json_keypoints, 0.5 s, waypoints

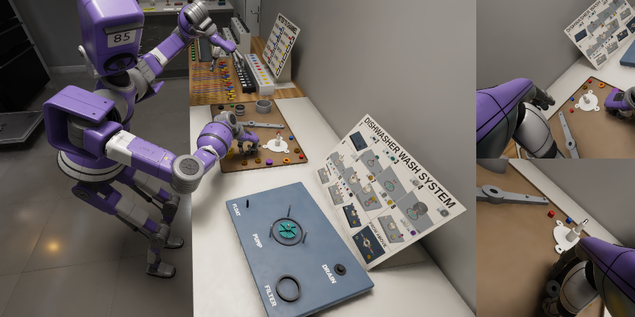R 522 100 19, 0 0 -100, 88 47 0, 29, tips 15 24 125, 23 69 125, 6 68 126, -10 40 66. L 418 238 333, 0 0 -100, -100 0 0, 96, tips 15 12 123, 21 -106 124, 4 -106 125, -13 -107 122. Base. Camera 561 -744 730, -7 74 -66, 100 9 -1
{"right": {"points": [521.6, 100.1, 139.0, 500.2, 88.5, 19.0, 543.4, 111.6, 19.0], "thumb": [15.3, 24.4, 124.7], "index": [23.4, 68.7, 125.3], "middle": [6.1, 68.1, 125.6], "ring": [-9.9, 40.2, 65.9]}, "left": {"points": [418.2, 238.3, 453.4, 360.2, 238.2, 333.4, 476.2, 238.4, 333.3], "thumb": [15.1, 12.0, 123.1], "index": [21.1, -105.7, 124.2], "middle": [4.0, -106.2, 125.3], "ring": [-12.5, -106.9, 121.6]}, "base": [0.0, 0.0, 0.000]}

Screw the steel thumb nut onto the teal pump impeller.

{"right": {"points": [521.9, 100.0, 137.8, 511.0, 93.9, 17.8, 533.6, 106.0, 17.9], "thumb": [15.4, 29.0, 124.0], "index": [23.5, 59.2, 125.4], "middle": [6.1, 62.3, 124.9], "ring": [-9.9, 40.2, 66.0]}, "left": {"points": [418.7, 238.5, 453.3, 360.6, 238.4, 333.3, 476.6, 238.5, 333.2]}, "base": [-0.2, 0.2, 0.000]}
